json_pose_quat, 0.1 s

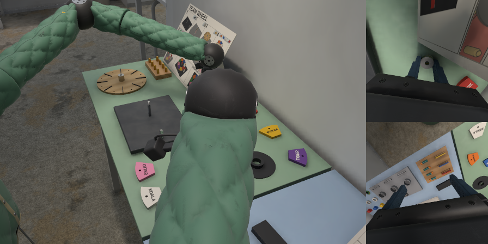R 598 -267 287, 0 0 -100, 11 99 0, 110. L 838 409 15, 0 0 -100, 100 0 0, 31. Base. Camera 474 -559 706, 20 77 -60, 97 -26 -1
{"right": {"position": [0.598, -0.267, 0.287], "rotation": [0.001, -0.055, -0.998, 0.000], "gripper": 0.110}, "left": {"position": [0.838, 0.409, 0.015], "rotation": [0.003, -0.709, -0.706, 0.001], "gripper": 0.031}, "base": [0.000, 0.000, 0.000]}

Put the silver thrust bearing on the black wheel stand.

{"right": {"position": [0.599, -0.267, 0.287]}, "left": {"position": [0.834, 0.409, 0.027], "rotation": [0.000, -0.707, -0.707, 0.000], "gripper": 0.000}}
